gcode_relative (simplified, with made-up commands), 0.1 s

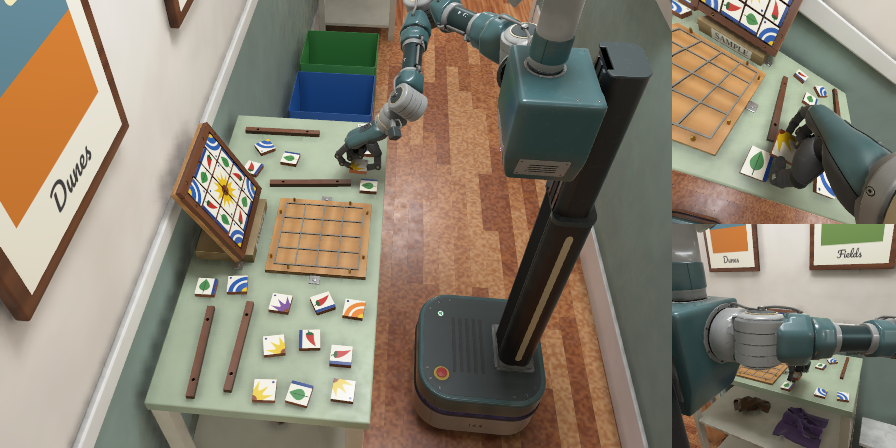R 414 -87 44, 1 14 -99, 100 -7 0, 24, tips 16 20 107, 17 74 107, 7 44 64, -10 41 57, -21 41 52. Base. Camera 348 1054 1105, 7 -66 -74, -99 -10 0

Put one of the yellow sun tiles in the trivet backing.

G91 G1 X5.7 Y20.6 Z2.2 A0.1 B0.2 C0.6 S8.7
